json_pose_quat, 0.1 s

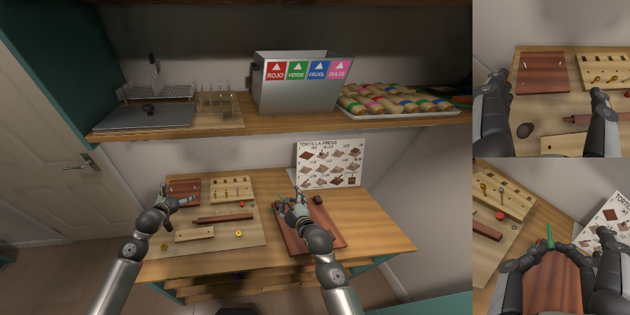R 518 -213 205, 86 8 -51, 37 -78 50, 8, tips 0 -14 144, 23 78 145, 0 12 146, -23 79 145. L 559 272 186, 80 2 -60, 1 -100 -2, 126, tips 0 75 145, 23 -74 146, 0 -74 147, -23 -74 146. Base. Head 0 41. Camera 136 1 798, 75 0 -66, 0 -100 0
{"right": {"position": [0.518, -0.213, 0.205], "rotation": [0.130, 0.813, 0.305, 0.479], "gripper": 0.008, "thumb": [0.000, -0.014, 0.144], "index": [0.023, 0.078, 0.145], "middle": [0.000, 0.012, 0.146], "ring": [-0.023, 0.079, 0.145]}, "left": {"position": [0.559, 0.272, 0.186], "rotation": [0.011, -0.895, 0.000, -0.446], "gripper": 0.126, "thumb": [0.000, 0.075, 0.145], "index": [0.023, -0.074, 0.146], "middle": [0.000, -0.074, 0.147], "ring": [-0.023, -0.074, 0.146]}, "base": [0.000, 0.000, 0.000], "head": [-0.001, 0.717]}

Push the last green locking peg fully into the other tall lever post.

{"right": {"position": [0.511, -0.221, 0.205], "rotation": [0.111, 0.819, 0.272, 0.492], "gripper": 0.000, "thumb": [0.000, 0.011, 0.130], "middle": [0.000, -0.027, 0.120], "ring": [-0.023, 0.080, 0.145]}, "left": {"position": [0.560, 0.272, 0.186], "rotation": [0.010, -0.895, -0.001, -0.445], "ring": [-0.023, -0.074, 0.147]}}
